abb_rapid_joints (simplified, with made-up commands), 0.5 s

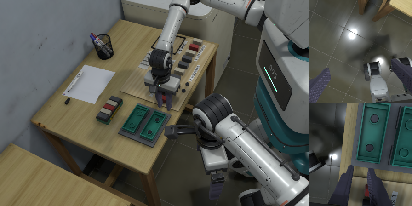R joints 101 42 -114 104 -86 72 5, 453 -197 68, 1 1 -100, 82 -58 0, 29. L joints 127 49 -101 110 118 -98 61, 385 214 300, 0 0 -100, 0 -100 0, 128. Torso joints 306. Base. Camera 493 542 1036, 0 -62 -79, -99 13 -10
T_ROB_R: MoveAbsJ [100.7,42.1,-113.7,104.0,-86.3,71.7,5.0], v10, fine, tool0;
T_ROB_R: g_MoveTo 28.8;
T_ROB_L: MoveAbsJ [126.7,49.5,-100.7,110.5,118.2,-98.1,60.9], v10, fine, tool0;
T_ROB_L: g_MoveTo 128.0;
Set_torso [306.2];
Set_base [0.0,0.0,0.0];

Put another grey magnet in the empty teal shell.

T_ROB_R: MoveAbsJ [102.5,62.9,-117.9,120.7,-93.5,72.8,2.2], v300, fine, tool0;
T_ROB_L: MoveAbsJ [126.6,49.5,-100.8,110.6,118.2,-98.0,60.9], v10, fine, tool0;
Set_base [-0.1,0.0,0.0];
